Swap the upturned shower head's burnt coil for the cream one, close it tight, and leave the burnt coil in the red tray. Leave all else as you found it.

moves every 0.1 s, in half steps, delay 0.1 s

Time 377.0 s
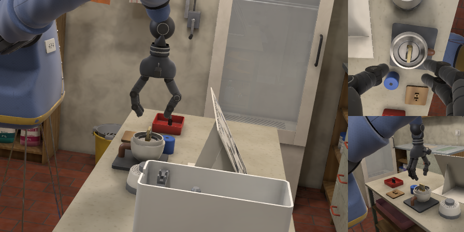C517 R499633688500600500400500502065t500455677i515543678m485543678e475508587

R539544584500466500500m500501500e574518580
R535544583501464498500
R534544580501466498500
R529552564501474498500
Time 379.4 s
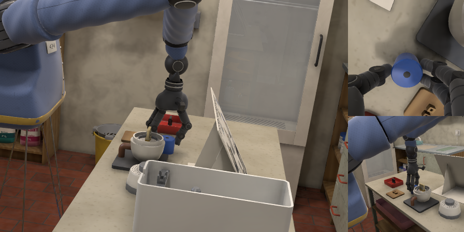C517 R513665714500600500406500465048t500464677i515535679m485535678e507527620

Rt500511497i500492498m500492498
R499496502t500522493i500484495m500484496
R499492502t500529489i500478493m500478493
R499474502t500528490e490480495
R498452501t500528490i500477493m500477493
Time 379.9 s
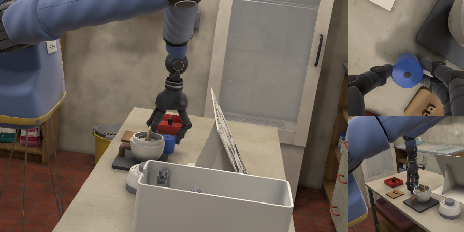C517 R513664714500600500406500465045t500466676i515534678m485534678e507527620

R496424499500498500500
R491408492500496500500m500478494
R487402479500490500500e447436461
R481408464498484501500
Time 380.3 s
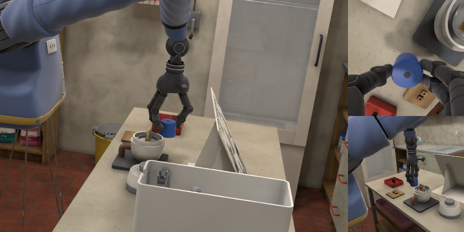C517 R512647713501600501407501463045t500466676i515534678m485534678e500517616

R471426446499476502500
R463446432499470502500
R460464422501468502500e431488416
R457476419500466500500e431496416
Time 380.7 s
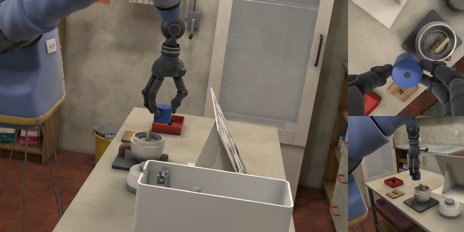C517 R505633700500600500416501446045t500466676i515533678m485534678e487507603

R459484425498468501500e438504423
R464490435499472502500e445508435
R474502455499480502500e466514454
R484510475498488501500
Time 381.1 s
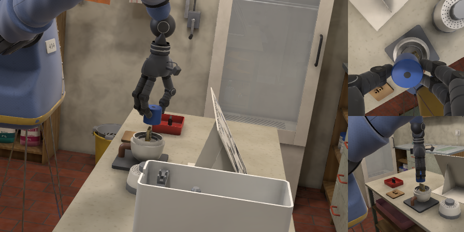C517 R498631684500600501430501428045t500466676i515534678m485534678e473506586

R493510492
R498502501498498501500
R499498502
hold
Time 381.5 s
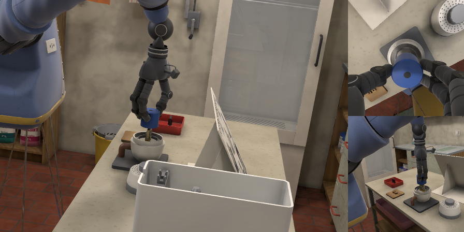C517 R497632682500600500433500425045t500466676i515533678m485534678e471508584

R498500501
R499512502
R501526504
R501536504
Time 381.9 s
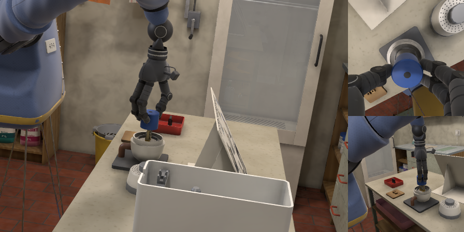C517 R497635682500600500433500425045t500466676i515533678m485534678e472509584

R499542504
R499534502e515522500
R499524502
R497514503
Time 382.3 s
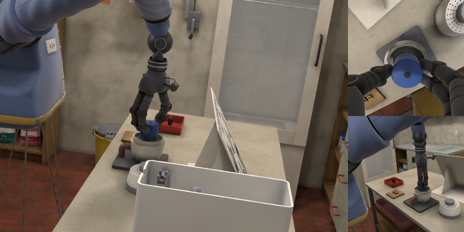C517 R497643682500600500433500426045t500466676i515533678m485534678e477513585

R496510501t500521494i500483496m500483496
R498504501t500507498i500494499m500494499
R499500502t500499500i500501500m500501500
Rt500498500i500502500m500502500
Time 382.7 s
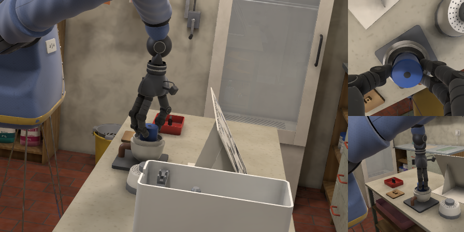C517 R497645682500600500433500426047t500465676i515534678m485534678e478515585

Rt500498500i500503500m500503500
Rt500497500i500504500m500504500
Rt500492500i500508500m500507500
Rt500493500i500506500m500505500
hold
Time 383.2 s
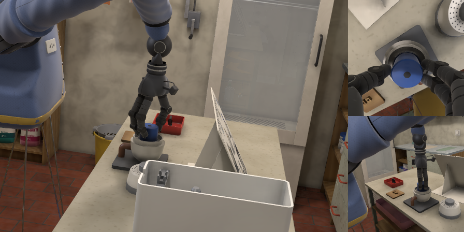C517 R497645682500600500433500426057t500460676i515539678m485540678e478515585

R499488502
R499466502m500501500
R498438499
R499414490500496500500e443458477
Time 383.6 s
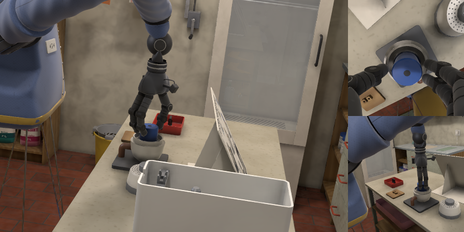C517 R497642682500600500433500426064t500456676i515543678m485542678e477514585

R499426467500488500500t500501500i500499500m500499500e432470462
R501470433500476500500t500507499i500494499m500494499e433510436
R502514408499468502500t500502500i500498500m500499500e442544423
R504538401498466501500t500508499i500493499m500494499e444558423
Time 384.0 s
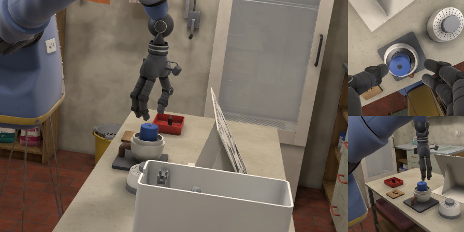C517 R497629674501600500441501419061t500457676i515541678m485541678e463509576

R501546404498468501500t500498501i500501501m500501501e446560428
R499546406498468501500t500498501e442560432
R499544411498468499500e441560436
R500544415498470499500i500501500m500501500e444558444
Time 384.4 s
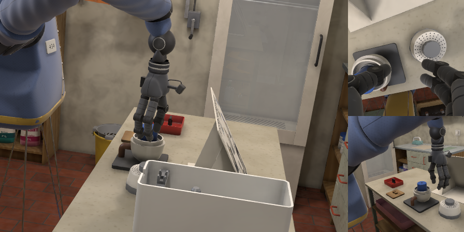C517 R498639652499600501463501407057t500459676i515539678m485540678e451521560

R501540431498476499500e456550457
R500536458498484499500e476534474
R499526482e492522488
R499510496498498499500
